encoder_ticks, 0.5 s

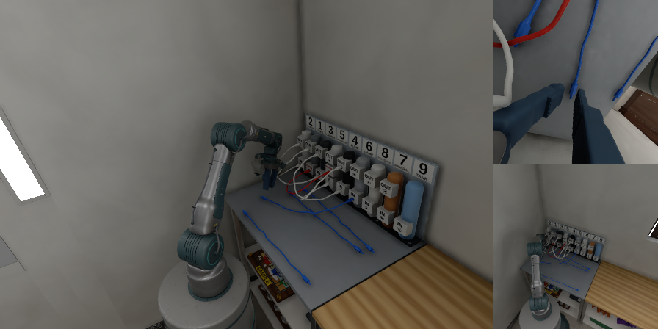R joints -34 36 85 5 76 -76, 466 321 70, -30 -9 -95, -91 -29 31, 21. Torso joints 38. Base. Camera -55 -765 867, 33 82 -48, 89 -43 -13
1662,2456,3021,2109,2909,1184,21,38,0,0,2048

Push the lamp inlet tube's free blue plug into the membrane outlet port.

1657,2453,3049,2104,2884,1185,21,38,0,0,2048
